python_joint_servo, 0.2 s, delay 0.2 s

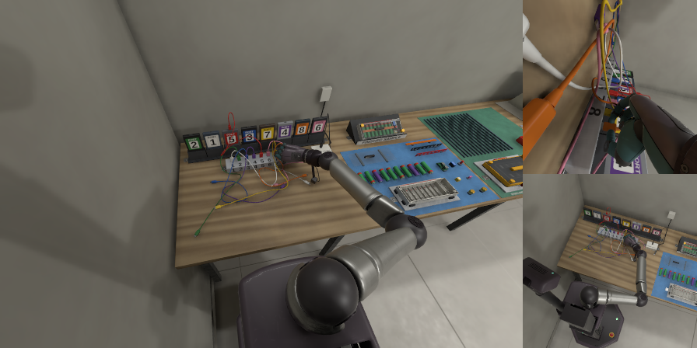R joints 71 109 84 83 -33 32 -148, 671 -90 48, 89 13 -43, -7 99 15, 4, tips 13 34 106, 18 59 110, 7 45 63, -10 43 55, -22 42 50. Torso joints 681. Base. Camera 13 138 760, 60 -12 -79, -19 -98 0
arm.servo_j([1.247, 1.905, 1.465, 1.449, -0.582, 0.567, -2.589])
arm.gripper.move(0.004)
arm.move_thumb(0.013, 0.034, 0.106)
arm.move_index(0.018, 0.059, 0.110)
arm.move_middle(0.007, 0.045, 0.063)
arm.move_ring(-0.010, 0.043, 0.055)
arm.move_little(-0.022, 0.042, 0.050)
torso.move(0.681)
base.move(0.000, 0.000, 0.000)

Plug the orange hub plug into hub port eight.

arm.servo_j([1.243, 1.914, 1.460, 1.438, -0.587, 0.566, -2.597])
arm.gripper.move(0.000)
arm.move_thumb(0.020, 0.057, 0.092)
arm.move_index(0.023, 0.036, 0.092)
arm.move_middle(0.007, 0.045, 0.062)
arm.move_ring(-0.011, 0.043, 0.055)
arm.move_little(-0.021, 0.041, 0.051)
